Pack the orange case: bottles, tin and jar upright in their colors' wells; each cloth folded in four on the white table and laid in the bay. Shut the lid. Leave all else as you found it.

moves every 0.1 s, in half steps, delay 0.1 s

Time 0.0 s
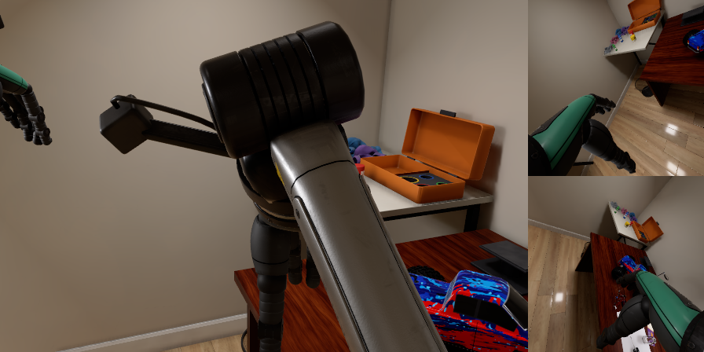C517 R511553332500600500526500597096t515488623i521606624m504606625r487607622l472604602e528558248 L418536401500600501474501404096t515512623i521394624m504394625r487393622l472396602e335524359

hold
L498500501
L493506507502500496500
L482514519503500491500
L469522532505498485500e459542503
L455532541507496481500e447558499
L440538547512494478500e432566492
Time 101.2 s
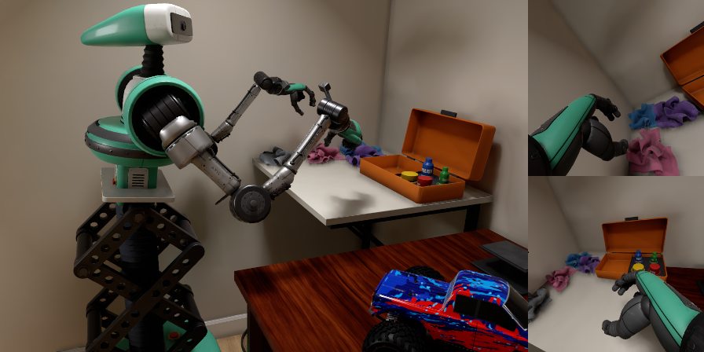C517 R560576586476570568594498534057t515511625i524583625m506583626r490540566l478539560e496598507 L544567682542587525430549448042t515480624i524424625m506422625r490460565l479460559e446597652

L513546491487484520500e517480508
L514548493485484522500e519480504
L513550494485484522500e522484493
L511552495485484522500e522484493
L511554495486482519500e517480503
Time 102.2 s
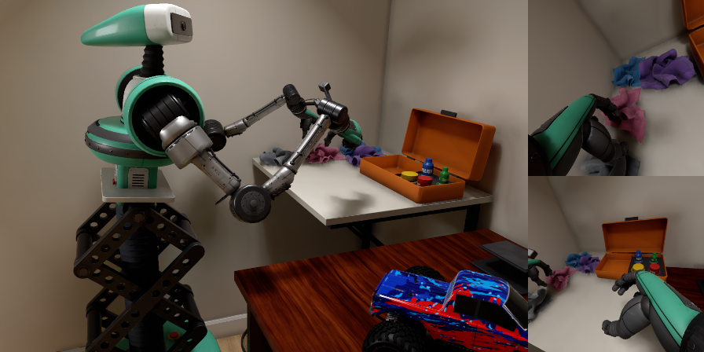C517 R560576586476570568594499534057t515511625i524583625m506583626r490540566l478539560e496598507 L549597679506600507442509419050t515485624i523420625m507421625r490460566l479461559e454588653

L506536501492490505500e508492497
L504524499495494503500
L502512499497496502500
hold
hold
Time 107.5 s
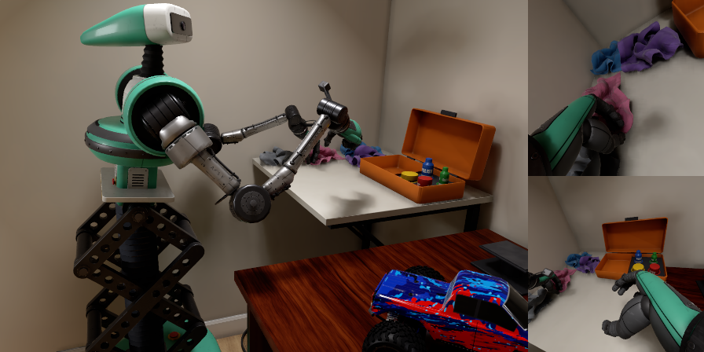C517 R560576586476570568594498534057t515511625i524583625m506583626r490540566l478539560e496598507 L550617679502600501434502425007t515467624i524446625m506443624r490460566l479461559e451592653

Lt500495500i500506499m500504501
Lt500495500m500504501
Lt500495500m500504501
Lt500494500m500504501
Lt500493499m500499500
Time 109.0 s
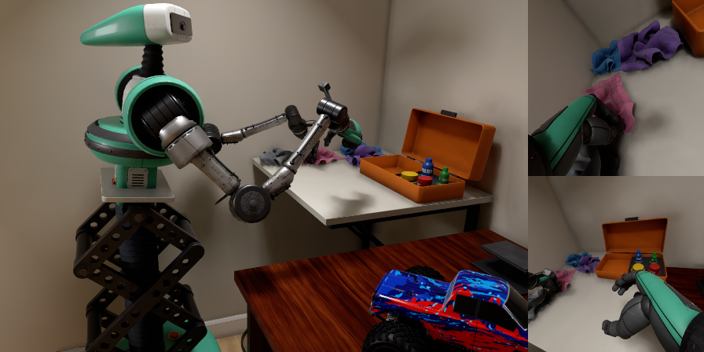C517 R559575586476570568594498534057t515511625i524583625m506583626r490540566l478539560e496598507 L550617679502600501434502425000t515451622i524453625m506453624r490460560l479460554e450592653

Lr500499497l500499498
Ll500499498
hold
Lr500499499l500499499
L500506500
Lr499498499
L500508500
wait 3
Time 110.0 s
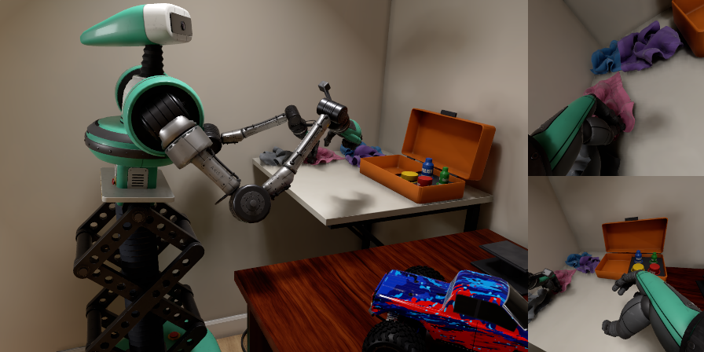C517 R559575586476570568594498534057t515511625i524583625m506583626r490540566l478539560e496598507 L550617679502600501434502425000t515451622i524453625m506453624r490457556l478458551e450592653

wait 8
L502500499
L501490497
L501478497
L499466496
L499456491502502499500
L500448488503504498500
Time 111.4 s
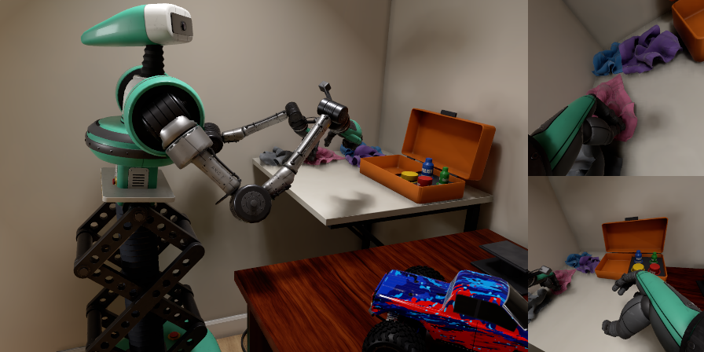C517 R560576586476570568594499534057t515511625i524583625m506583626r490540566l478539560e496598507 L550612678502600500434501425000t515451622i524453625m506452624r490457556l478458551e452591654

L499446484506506494500
L499450479508508490500
L498452475511508488500t500507502i499496501m500497501r500501503l501501503
L499452472511508488500r500502506l501502505
L498454468511508488500t500501501i499499500m500499500r500502507l501502505
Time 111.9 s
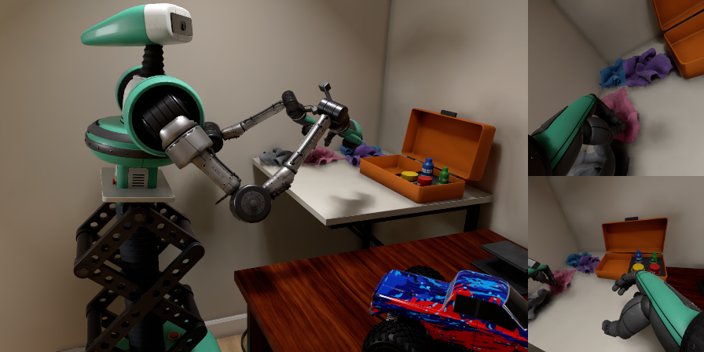C517 R560576586476570568594499534057t515511625i524583625m506583626r490540566l478539560e496598507 L550599673510599508430512430000t515453623i524451625m506452624r490458558l478459553e451591654

L498456463511510488500t502483492i497510496m499508496r500499499l500499499
L496456457511510488500t502488494i498508497m499506497r500499497l500499498
L498458456511508491500t500498498i499503499m500501500
L498466461509508492500t500504500i500499500m501498501r500499497l500499498
L500474467507506493500m500498501r500499498l500500499
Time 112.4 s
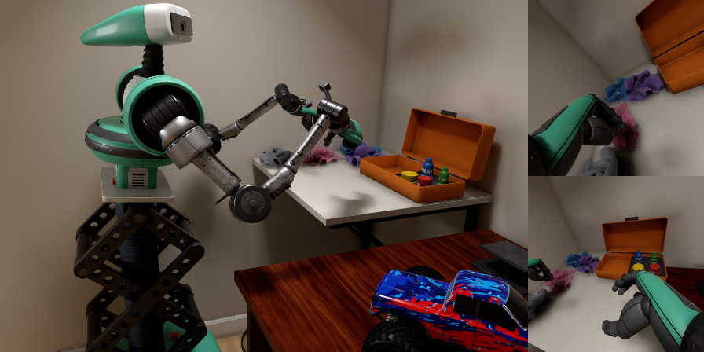C517 R560576586476570568594499534057t515511625i524583625m506583626r490540566l478539560e496598507 L550587662521596516426527438000t515452622i524450625m505452624r490458559l478459553e450592653

L499484477506504494500i501500500r500500501l501500500
L499490484t500502500l501501502
L500496493r500501502
Lr500500501
Lm500498501r500500501
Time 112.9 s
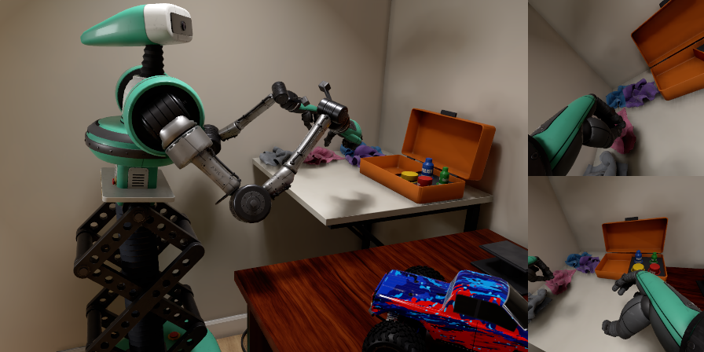C517 R560576586476570568594499534057t515511625i524583625m506583626r490540566l478539560e496598507 L550584658525595519426531441000t515454622i526449626m504451625r490459559l479459554e450593652

hold
Lm499498501
Lt500506501i501492502m499495502r500501501
Lt499525505i503477504m499482506r500505511l502503504
Lt498537505i500459502m500461506r499495541l502504525
Lt500546500i497456497m500452500r497457560l499484548
Lt501539496i495469495m500465497r495436548l492448547
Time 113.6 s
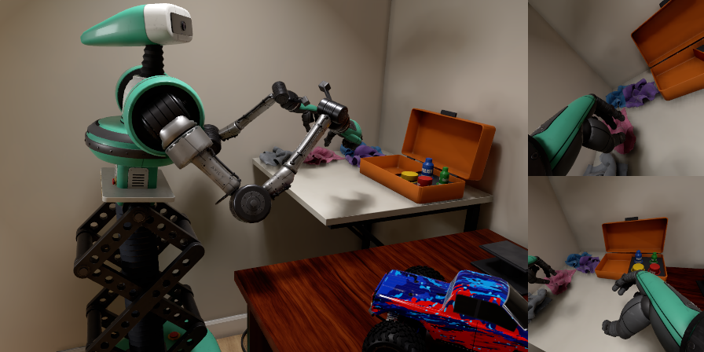C517 R560576586476570568594499534057t515511625i524583625m506583626r490540566l478539560e496598507 L550584658525595519426531441046t514482627i528418629m503423632r489462588l481465570e450593652

Li497482495r499445520l491437524
Lt501511498i497491497m500491497r500473501l494452500
Lt500503499r501488498l499482495
Lr500492499l501494497
L498500501t499488501i500504500m500504499r500504499l501508504
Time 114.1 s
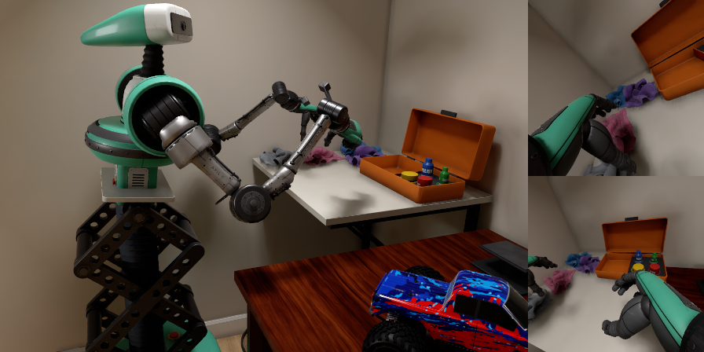C517 R560576586476570568594499534057t515511625i524583625m506583626r490540566l478539560e496598507 L550584658525595519426531441096t516513623i522397625m503394626r488399622l472400605e450593652

L499502503t499483502i499510500m501512499r500511500l500504502
L502504506498502501500t500482502i499510500l500505502
L501506509t500485501m500511500r500511500l500506502
L502510511498502504500t500489500i500507499m500512500r500511500l500509502
L503514515496502505500t500491500i500511500m500512500r500511500l499512501
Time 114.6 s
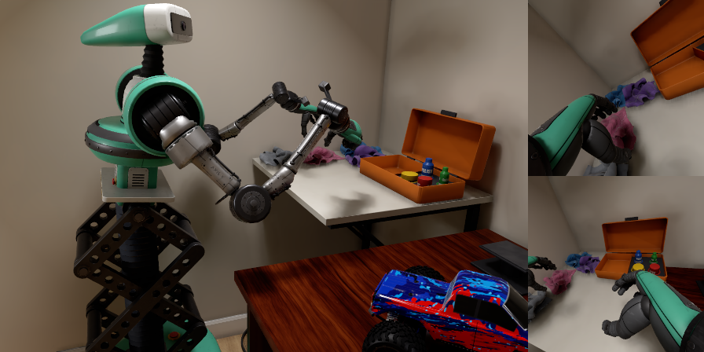C517 R560576586476570568594499534057t515511625i524583625m506583626r490540566l478539560e496598507 L550584659524595518425530441072t515494625i521408626m504406625r488407622l473409609e450593653

L504512517494502506500t500491500i500511500m500512500r500512500
L504514517494500506500t500492500i500512500m500512500r500511500
L504514517496500505500t500498500i500501500m500501500r500504500l500499499
L504514517496502505500t501485497i500508499m500504499r500503500l500502499
L502514518496502505500t500499500i500504500m500504500r500502500
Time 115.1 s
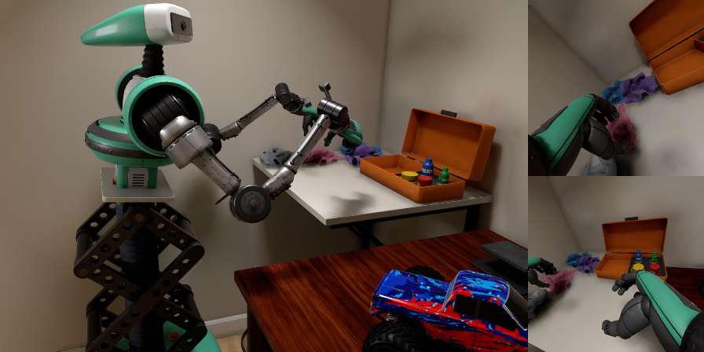C517 R560576586476570568594499534057t515511625i524583625m506583626r490540566l478539560e496598507 L551589663520597514423524441043t515481625i521423626m504423625r488424622l472421610e450592654

L502514518496502505500t501491498i500508499m500505499l500503500
L502516518496502505500t500505501i500501500m500501500
L504514517496502505500m500501500
L504514517494502506500
L504514517494502506500
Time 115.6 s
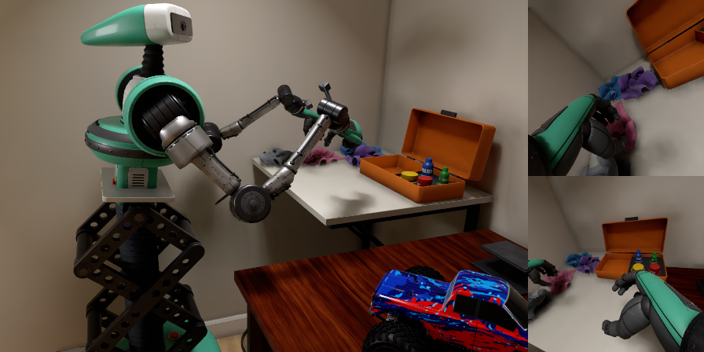C517 R560576586476570568594499534057t515511625i524583625m506583626r490540566l478539560e496598507 L552593668515598510421518442035t515477624i521428625m504426625r488426622l472424609e450591655

L502514518497502507500t500501500
L502514518497500507500
L504512517496500505500
L503510512497502502500
L501508509498502501500
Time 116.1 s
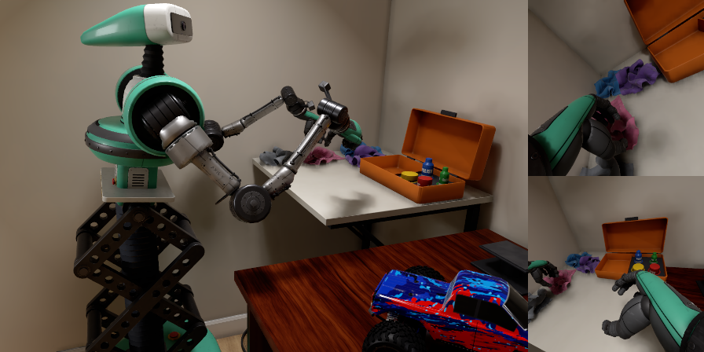C517 R560576586476570568594499534057t515511625i524583625m506583626r490540566l478539560e496598507 L553597673509599505419510442037t515479624i521427625m504427625r488426622l472424609e452589656

L500504507499500503500
L501502504
hold
hold
hold
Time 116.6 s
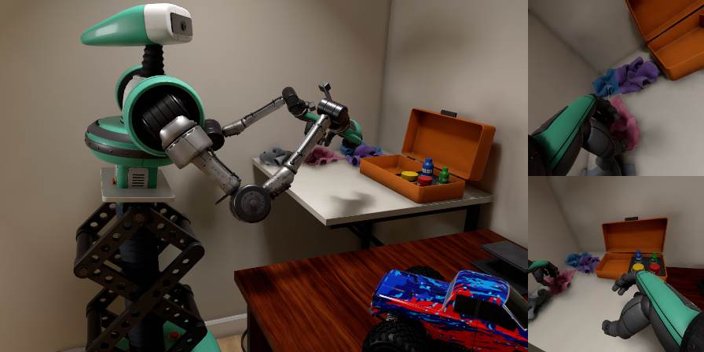C517 R560576586476570568594499534057t515511625i524583625m506583626r490540566l478539560e496598507 L553598674507600505419509442037t515479624i521427625m504427625r488426622l472424609e452588656

L499506503498500501500e497498507
L500514507
L503524512498500504500
L504534514496500505500
L503544512496500505500
L500552512494500506500
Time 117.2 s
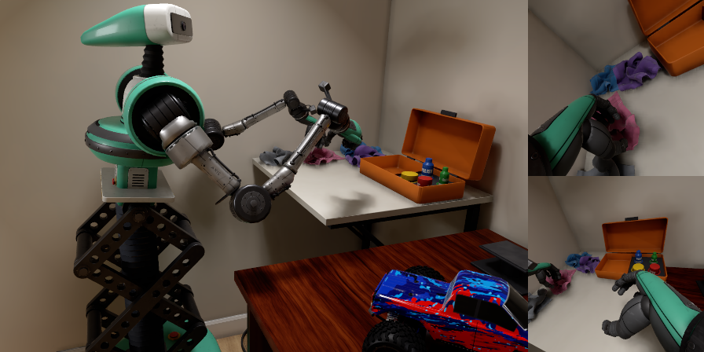C517 R560576586476570568594499534057t515511625i524583625m506583626r490540566l478539560e496598507 L553603676505600503419505442037t515479624i521427625m504427625r488426622l472424609e452588656

L500548507
L501540502498500501500
L500528500
L500518500
hold
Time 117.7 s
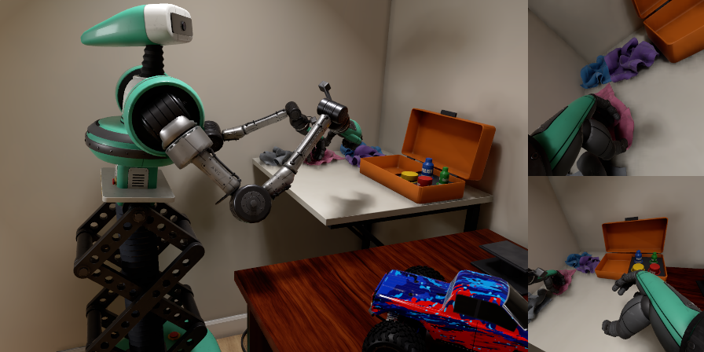C517 R560576586476570568594499534057t515511625i524583625m506583626r490540566l478539560e496598507 L554615678502600500418501442037t515479624i521427625m504427625r488426622l472424609e451590655

hold
Lm500499501
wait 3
L500502500
L500504500
hold
L500504500
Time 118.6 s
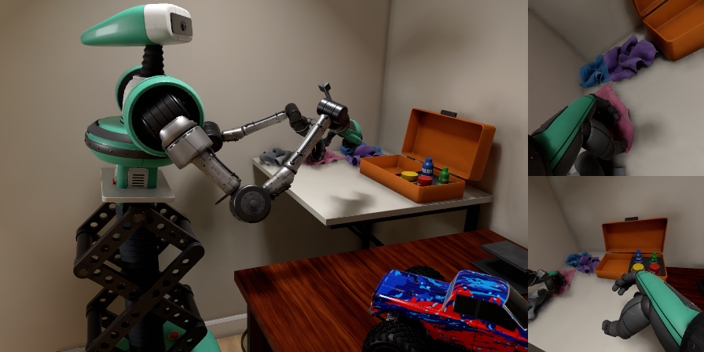C517 R560576586476570568594498534057t515511625i524583625m506583626r490540566l478539560e496598507 L554616678502600500418502442037t515479624i521427625m504427625r488426622l472424609e451590655

L500506500m500498500
hold
Lm500498501
L500506500i501499500
hold
Lr500500499
hold
Li500500501m500498501
hold
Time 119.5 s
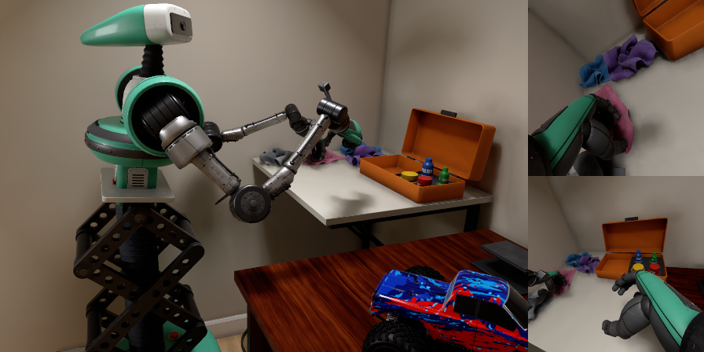C517 R560576586476570568594498534057t515511625i524583625m506583626r490540566l478539560e496598507 L554616678502600501418502442038t515479624i521426626m504427625r488426621l472424609e451591655

hold
Lm500497502r500500501
hold
L500506500498500504500
L500508500495500508500i499500499
L500510500494500509500
L500510500494500509500
L500510500493500507500
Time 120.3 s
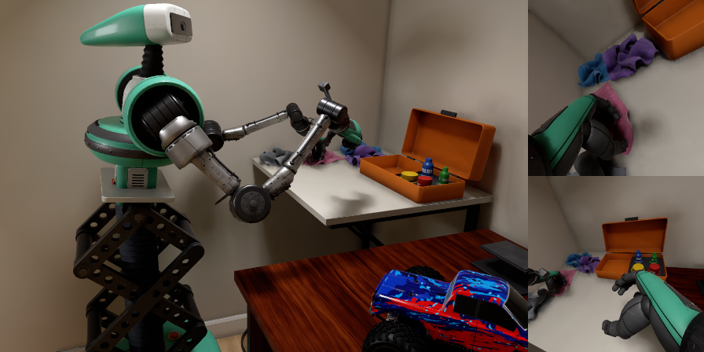C517 R559575586476570568594498534057t515511625i524583625m506583626r490540566l478539560e496598507 L554616678498600499418498442038t515479624i521427625m504427625r488426622l472424609e453588655

Lm500497501r500500499
Li501500500
L499510498
Lr499500500
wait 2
Lm501498501r500499501
Lt500495500i500504500m500504500r501504501l500504500
hold
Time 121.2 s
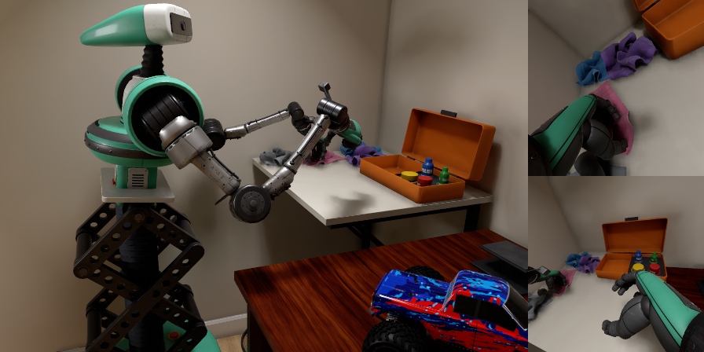C517 R559575586476570568594498534057t515511625i524583625m506583626r490540566l478539560e496598507 L554616678497600497419496442038t515479624i521427625m504426625r487426621l472424609e454588655

Lt500495500i500504500m500504500r500505500l500504500
L497508499t500496500i500504500m500504501r500506500l500505500
Lt500496500i500504500r500506500l500505500
Lt500496500i500504500m500503501r500506500l500505500
Lt500496500i500504500m500504501r500506500l500506500
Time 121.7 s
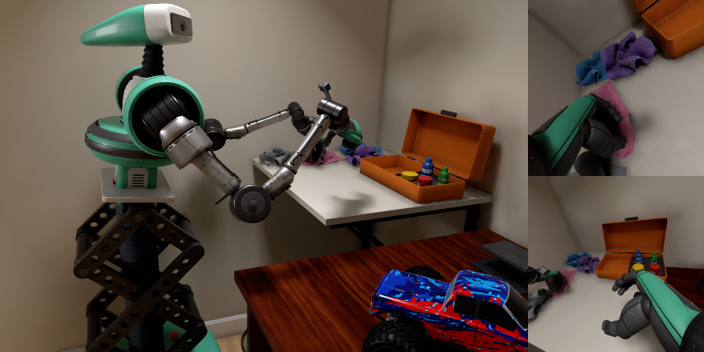C517 R560576586476570568594498534057t515511625i524583625m506583626r490540566l478539560e496598507 L554616678497600497418495442025t515472624i521433625m504432625r488434622l472432609e454588655

Lt500496500i500504500m500504501r500506500l500506500
Lt499496500i500504500m500504501r500506500l500506500
Lt499496500i500504500m500504501r500506499l501506500
Lt500496500i500504500m500504501r500506499l501506500
Lt500496500i500504500m500504501r500506500l500506500
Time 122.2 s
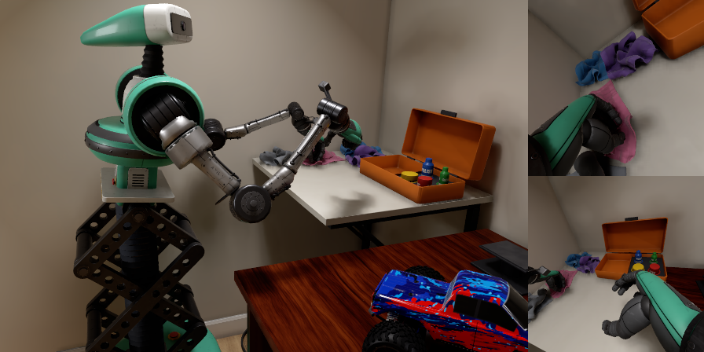C517 R560576586476570568594498534057t515511625i524583625m506583626r490540566l478539560e496598507 L554616678496600496419495442011t515466624i521439625m504440625r487443622l472441610e454588655

Lt500495500i500504500m500504501r500505500l500506500
Lt500495500i500504500m500504501r500505500l500506500
Lt500495500i500504500m500504501r500506500l500505500
Lt500494500i500505500m500504501r500504500
L499508498t500493499i500505500m500505500
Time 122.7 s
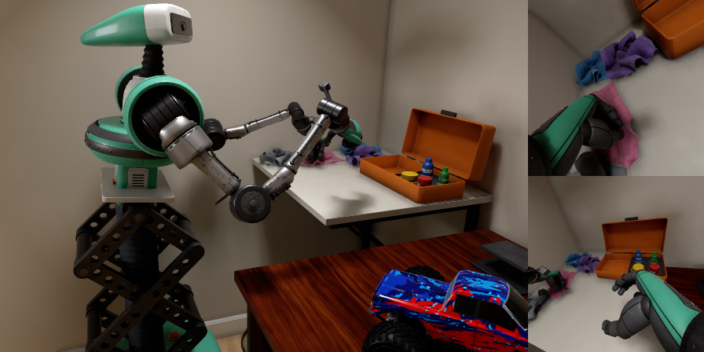C517 R560576586476570568594498534057t515511625i524583625m506583626r490540566l478539560e496598507 L554616678496600496419495442001t515462625i521445626m504447625r487452622l472450610e454588655

Lt500492499i500506499m500499500
Lt500496499i500507499
Lt501487496i499506498m500503499
Lt503473488i498514494m500508497
L498508501t505460479i497520490m501511496
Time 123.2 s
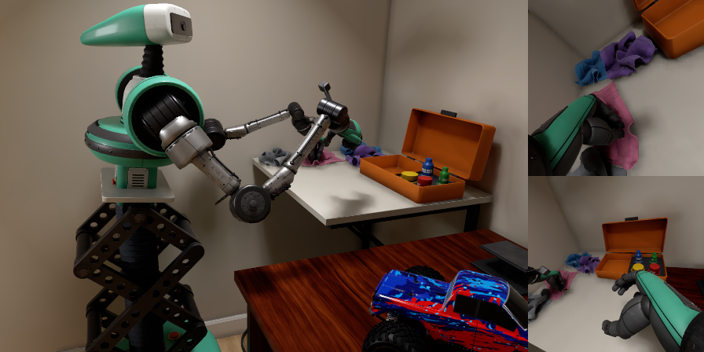C517 R560576586476570568594498534057t515511625i524583625m506583626r490540566l478539560e496598507 L554616678496600496419495442000t515461626i522448626m504448625r487453622l472451610e454588655

Lt506460477i498523489m501511495
L498508501i498520490
Lt507469481
hold
L498508501t508470481i498520490
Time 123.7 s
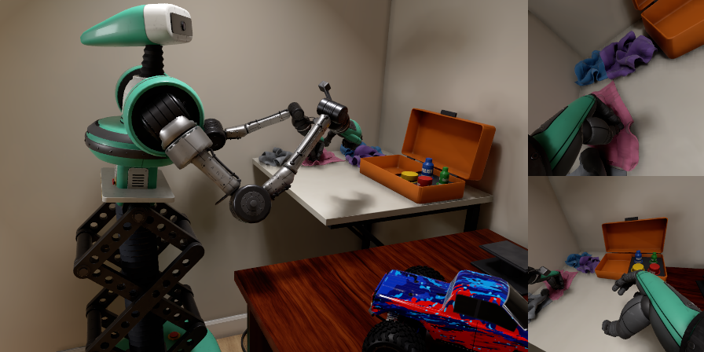C517 R560576586476570568594498534057t515511625i524583625m506583626r490540566l478539560e496598507 L554617678496600496419495442000t512450622i521451625m502450624r488453621l472451610e454588655

hold
L497508499
hold
Lt507471482
L498508501
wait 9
L497504499500500500500t507472483i497517491r500499500
L497500499502500499500t505486492i499505497m502501498r499492501l499494501
L497494499t503513501i499489500m501488501r499480502l498482501
L497488499502500496500t502526503i500479501m500478502r499478501l500475500
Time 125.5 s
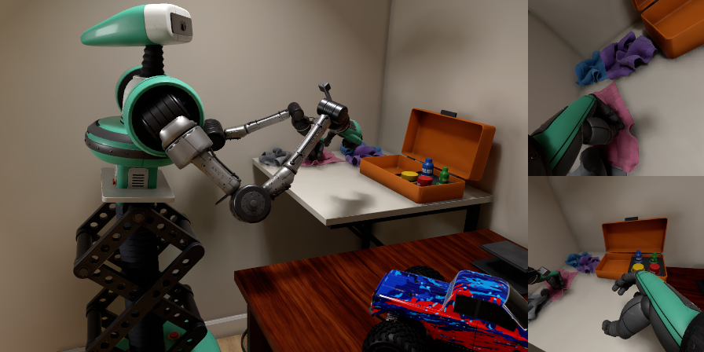C517 R560576586476570568594499534057t515511625i524583625m506583626r490540566l478539560e496598507 L553616678497600497418496442000t514449621i522447625m503448624r487446622l471445611e453588655

L497482499504500495500t502526504i499481501m500482502r501478500l501481499
L494480499506500494500t501523502i499485500m501482500r501489499l502491499
L491480497504500495500m501493499l501496499
L487484494502500496500t500506500m501497500
L483486492502500496500m500501500
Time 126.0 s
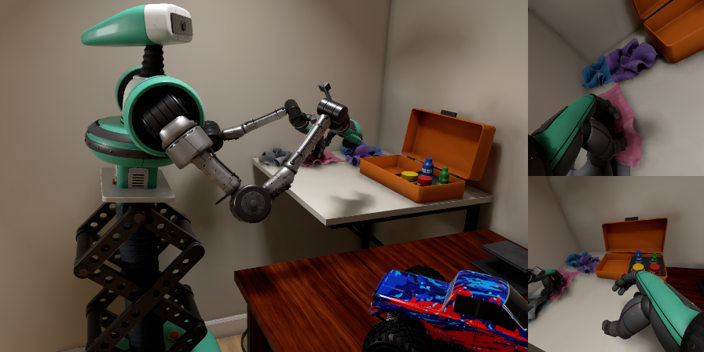C517 R560576586476570568594499534057t515511625i524583625m506583626r490540566l478539560e496598507 L552611677501600501418502442038t515479624i521427625m504425625r487426622l472425609e450590656

L482488490
L481492489502500499500
L482494490502500499500
L487496494
L493498497
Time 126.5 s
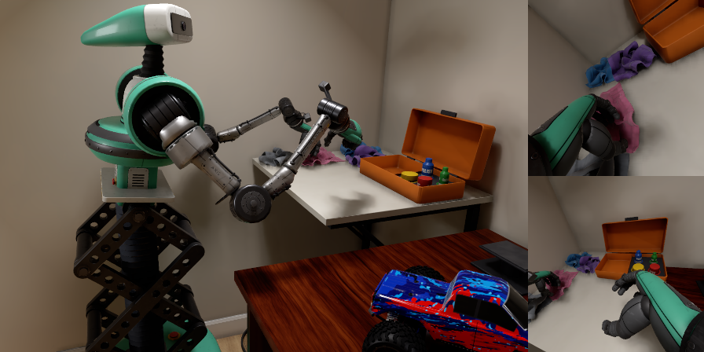C517 R560576586476570568594499534057t515511625i524583625m506583626r490540566l478539560e496598507 L547609674503600502418504442039t515480624i521426625m504426625r487426622l472424609e446594657

L496500498
hold
hold
hold
L500502500501502497500t500499500r500503500l500503500
L502508499501504497500t500491499i500504500m500502500
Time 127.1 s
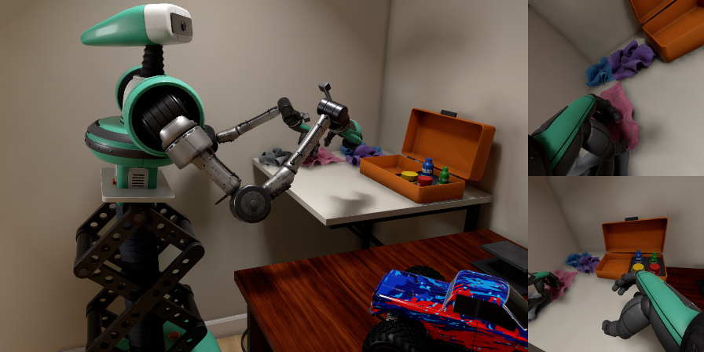C517 R560576586476570568594499534057t515511625i524583625m506583626r490540566l478539560e496598507 L547610674504600502418504443039t515480624i521426625m504426625r487427622l472425609e446594657

L501516497500508500500t500498500i500502500
L500520493500510500500t500494499i500503500
L502522492501512497500t501485497i500508499m500505499
L502522492501512497500t500499500i500501500m500501500
L499518496501508497500t500505501m500501500
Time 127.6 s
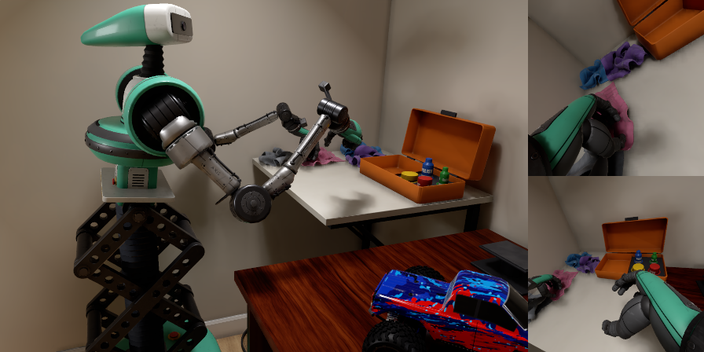C517 R560576586476570568594499534057t515511625i524583625m506583626r490540566l478539560e496598507 L547614673505600502414506450021t516468623i521433625m504430625r487429622l472427609e444596657

L501510497t499510502
L500504500500502500500
hold
L500500500
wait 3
L500500500
L500504500
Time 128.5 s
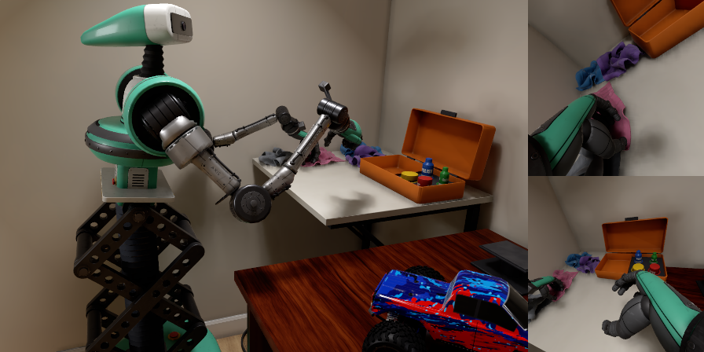C517 R560576586476570568594499534057t515511625i524583625m506583626r490540566l478539560e496598507 L547617672506600502412506452032t515476625i521430625m504430625r487429622l472427609e442597657

L500506500
L500508500
L500508500
L500510500
hold
Lt501500500
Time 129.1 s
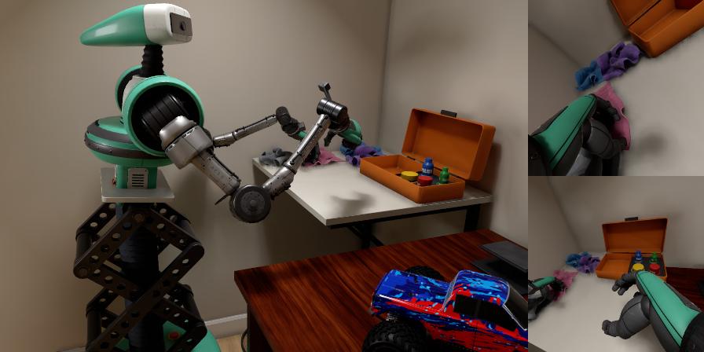C517 R559575586476570568594498534057t515511625i524583625m506583626r490540566l478539560e496598507 L548617672506600502412506452032t514477624i521430625m504430625r487429622l472427609e442597656

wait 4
Lt502500500
hold
hold
hold
L500510500498500504500
L501510502496500505500
L501508502496500505500m500499501
L500508500
L500510500499500503500
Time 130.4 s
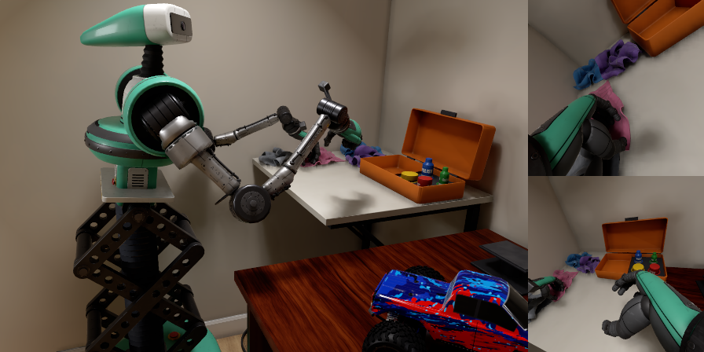C517 R559576586476570568594498534057t515511625i524583625m506583626r490540566l478539560e496598507 L548617672503600500412503452032t515477624i521430625m504430625r487429622l472427609e444596656

hold
Lt502500501i501499501
hold
Lm501499501
Li500498500
hold
Lt501501500m500499500
Lt500494500i500505500m499506500r500506500l500505500
hold
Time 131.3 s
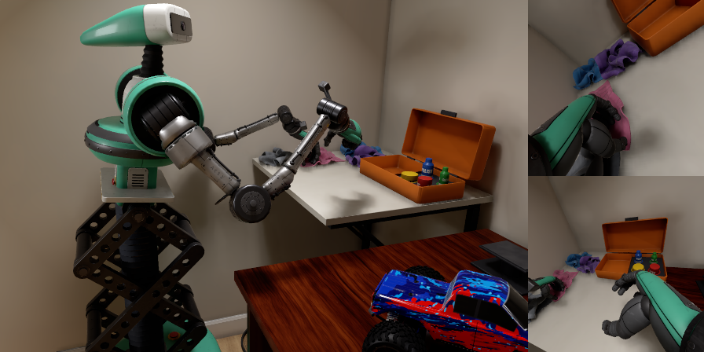C517 R559575586476570568594498534057t515511625i524583625m506583626r490540566l478539560e496598507 L548617673502600500412502452032t515476625i521430625m504430626r487429622l472427609e444596656

Li500505500r500506500l501505500
L500510500t500493500i500506500m500506500r500506500l501505500
Lt500493500i500505500m500506500r500506500l500505500
Lt500493499i500506500m500506500r500506500l500505500
Lt500492499i500506500m500506500r500506500l500505500
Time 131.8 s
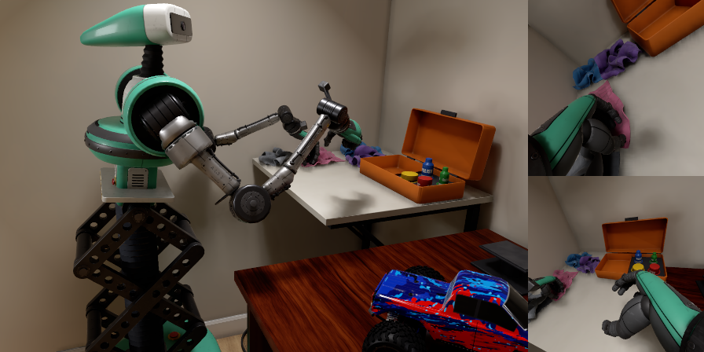C517 R559575586476570568594498534057t515511625i524583625m506583626r490540566l478539560e496598507 L548617672502600500412502452018t515471625i521438626m504438626r487438622l473435609e444595656

Lt501492499i500506500m500506499r500506500l500505500
Li500506500m500506500r500506500l500505500
Lt500495500i500506500m500506500r500506499l500505500
Lt500496500i500506499m500505500r500506499l500505500
Lt500495500i500507499m500506500r500506500l500505500
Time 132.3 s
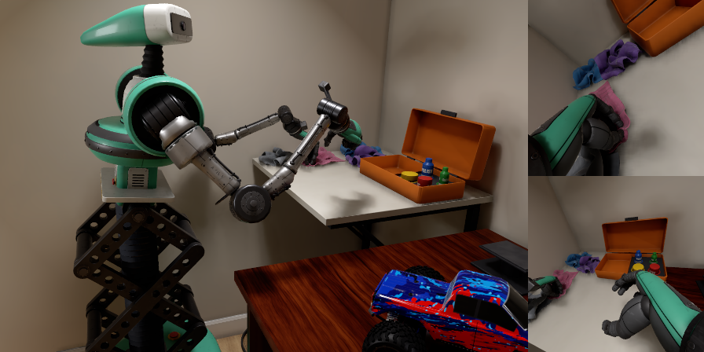C517 R560575586476570568594498534057t515511625i524583625m506583626r490540566l478539560e496598507 L548617673503600500412503452000t515462625i521446626m504448626r487448622l472444609e444596656

Lt500493499m500506499r500504500l500505500
Lt500493498m501502499l501505500
Lt501486496i498509497m501504498
Lt501481493i498512496m501505497
hold
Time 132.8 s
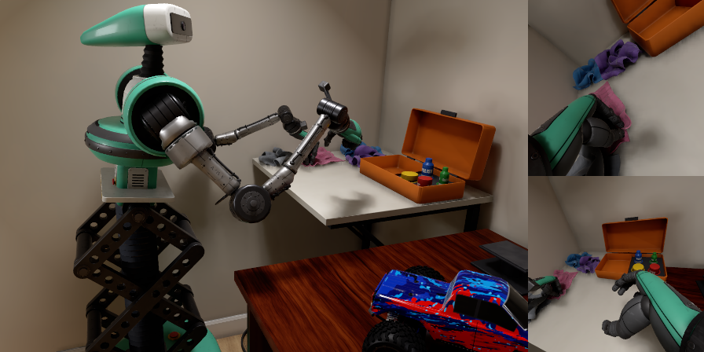C517 R559575586476570568594498534057t515511625i524583625m506583626r490540566l478539560e496598507 L548617673503600500412502452000t516461626i522447627m504450626r487453622l473450609e444595656

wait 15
L497504499
L497496499
L499482498
L501468497
L501454494502502499500
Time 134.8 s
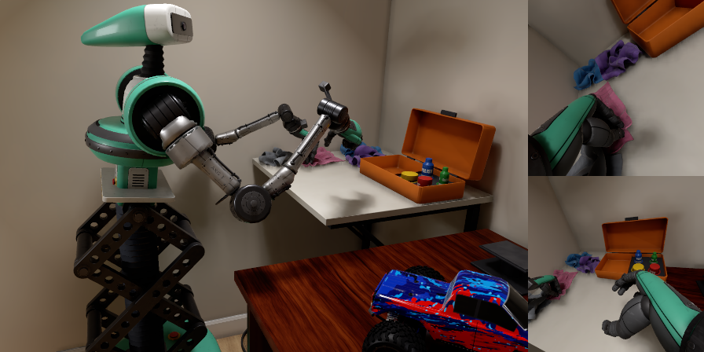C517 R560576586476570568594499534057t515511625i524583625m506583626r490540566l478539560e496598507 L548615672502600500412502452000t515461626i522447626m504451626r487453622l473451609e445595656

L502448492502504496500
L501444490505504492500
L501444487507504488500
L502444484507504486500
L502446482507504486500
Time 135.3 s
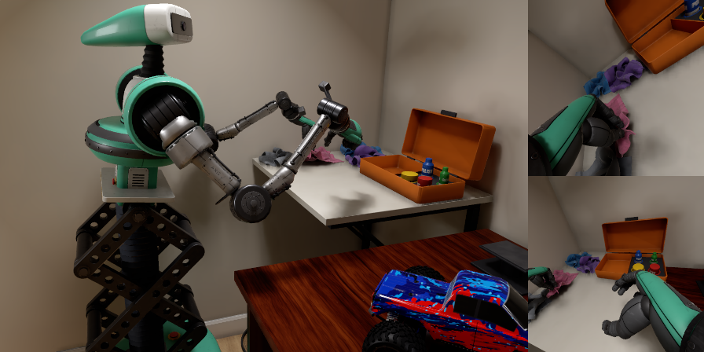C517 R560576586476570568594499534057t515511625i524583625m506583626r490540566l478539560e496598507 L548601670509600504411510455000t515461626i522447626m504451626r487453622l473451609e446593658

L501446480509504485500
L503448479509504485500
L503450479506504484500
L504450476506504484500
L504452476506504487500
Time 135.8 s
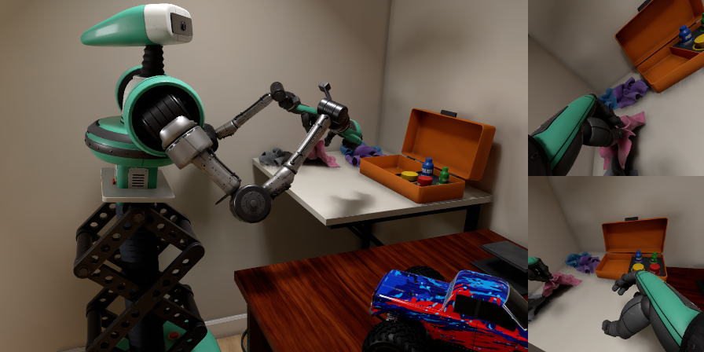C517 R560576586476570568594499534057t515511625i524583625m506583626r490540566l478539560e496598507 L550586664524597510412526460000t515461626i522447627m504451626r487453622l473451609e446593658

L505452475506504487500
L507452471506504487500
L507454467506506487500
L506456465506506487500
L507458467506504487500
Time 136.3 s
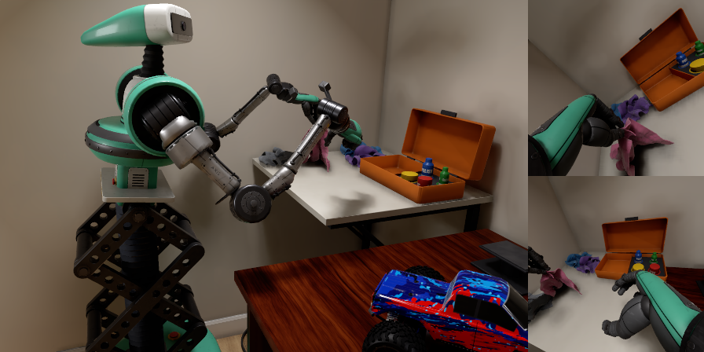C517 R560576586476570568594499534057t515511625i524583625m506583626r490540566l478539560e496598507 L552572656537592515415540466000t516461625i522447627m504451625r487453622l473451609e449592656

L507464471504504488500
L505472475503504491500
L502482482503502493500
L501488490
L501494497
